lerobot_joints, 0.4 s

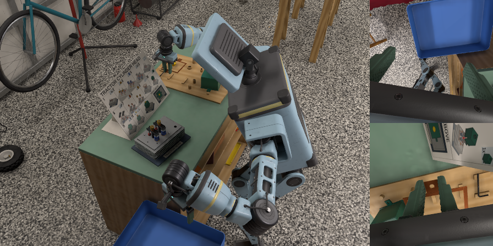R joints 110 66 -75 95 89 -101 -34, 498 -425 176, 0 0 -100, 89 -45 0, 21. L joints 95 87 -46 107 96 -114 65, 374 511 257, 0 0 -100, 70 -72 0, 110. Torso joints 426. Base. Camera 277 1221 1399, 6 -71 -70, -100 -5 -4
{"right_j1.pos": 110.4, "right_j2.pos": 66.1, "right_j3.pos": -75.2, "right_j4.pos": 95.5, "right_j5.pos": 89.2, "right_j6.pos": -101.1, "right_j7.pos": -34.1, "right_grip.pos": 20, "left_j1.pos": 95.4, "left_j2.pos": 86.6, "left_j3.pos": -45.8, "left_j4.pos": 106.6, "left_j5.pos": 96.5, "left_j6.pos": -114.5, "left_j7.pos": 65.2, "left_grip.pos": 100, "t1.pos": 425.8, "forward.pos": 0.0, "left.pos": 0.0, "turn_left.pos": 0.0}

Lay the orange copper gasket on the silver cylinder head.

{"right_j1.pos": 115.4, "right_j2.pos": 54.9, "right_j3.pos": -76.0, "right_j4.pos": 97.3, "right_j5.pos": 92.3, "right_j6.pos": -104.4, "right_j7.pos": -18.1, "right_grip.pos": 9, "left_j1.pos": 95.6, "left_j2.pos": 86.6, "left_j3.pos": -45.7, "left_j4.pos": 106.5, "left_j5.pos": 96.5, "left_j6.pos": -114.6, "left_j7.pos": 65.2, "left_grip.pos": 100, "t1.pos": 425.1, "forward.pos": 0.0, "left.pos": 0.0, "turn_left.pos": 0.0}
